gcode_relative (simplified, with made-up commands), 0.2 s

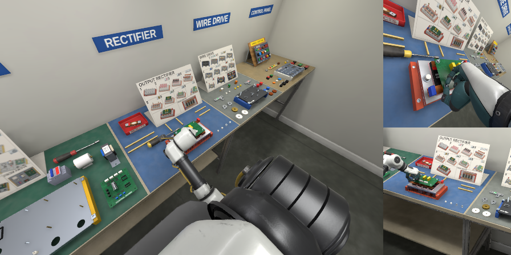R 420 -318 80, 7 -6 -100, 74 -66 9, 2, tips 17 34 106, 20 57 109, 7 45 63, -10 43 56, -22 41 51. Base. Head -40 48. Camera 51 -53 699, 51 -43 -74, -64 -77 0

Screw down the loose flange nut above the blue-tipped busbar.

G91 G1 X0.0 Y0.0 Z0.0 A0.0 B0.0 C0.0 S7.2
M100 (thumb) -0.2 -5.7 1.6
M100 (index) -0.8 5.1 0.9
